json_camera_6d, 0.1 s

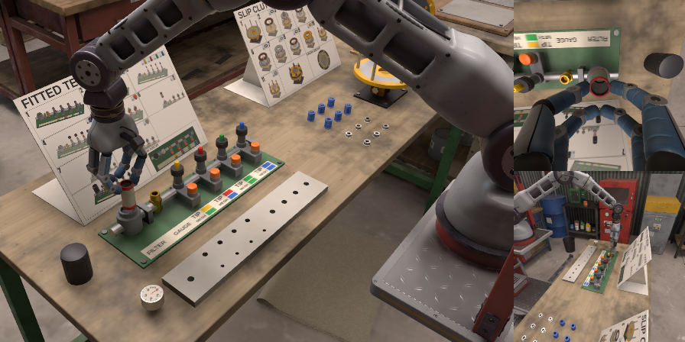R -276 17 1004, -2 80 60, -64 45 -63, 23, tips 18 -19 146, 18 20 146, -18 8 143, -18 -8 143. Base. Camera 1576, 3 -79 -61
{"arm": {"position": [-0.276, 0.017, 1.004], "rotation": [0.771, 0.396, -0.498, -0.636, 0.451, -0.626], "gripper": 0.023, "thumb": [0.018, -0.019, 0.146], "index": [0.018, 0.020, 0.146], "middle": [-0.018, 0.008, 0.143], "ring": [-0.018, -0.008, 0.143]}, "base": [0.000, 0.000, 0.000]}

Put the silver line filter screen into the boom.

{"arm": {"position": [-0.285, 0.010, 1.012], "rotation": [0.771, 0.401, -0.495, -0.636, 0.450, -0.626], "gripper": 0.008, "thumb": [0.018, -0.013, 0.144], "index": [0.018, 0.011, 0.144], "middle": [-0.018, 0.010, 0.144], "ring": [-0.018, -0.010, 0.144]}, "base": [0.000, 0.000, 0.000]}
